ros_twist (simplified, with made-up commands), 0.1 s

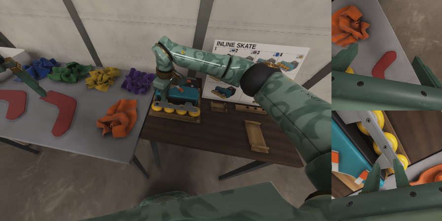R 541 -72 917, 1 -1 -100, -79 62 -1, 26. L 398 321 1108, 0 0 -100, -45 89 0, 110. Base. Camera 160 -11 1315, 60 -10 -80, -16 -99 0

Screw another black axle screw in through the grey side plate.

right_twist: {linear: {x: -0.039, y: -0.279, z: -0.016}, angular: {x: 0.03, y: 0.01, z: 1.34}}
right_gripper: {position: 0.026}
left_twist: {linear: {x: 0.000, y: 0.000, z: 0.000}, angular: {x: 0.00, y: 0.00, z: 0.00}}
left_gripper: {position: 0.110}
cmd_vel: {linear: {x: 0.000, y: 0.000}, angular: {z: 0.00}}
